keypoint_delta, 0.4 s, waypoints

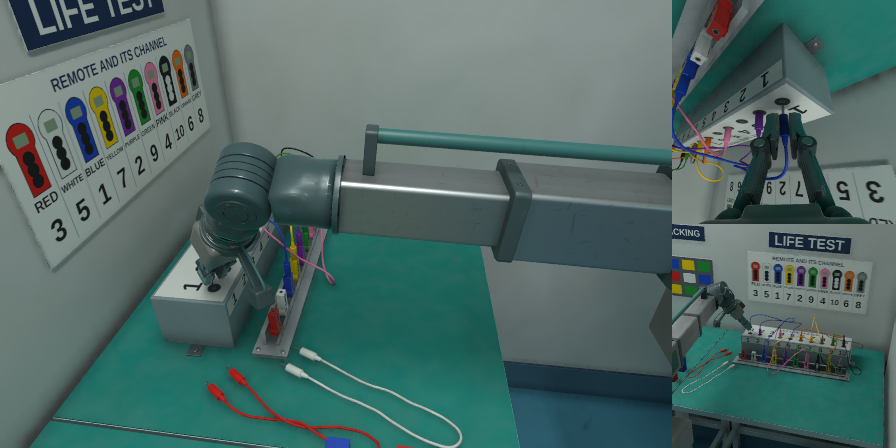R -194 402 520, -39 82 43, -75 -2 -66, 11. Base. Camera 538, -2 53 85, 100 4 0

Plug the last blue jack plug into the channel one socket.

R500512500492499493508499507 B500500500
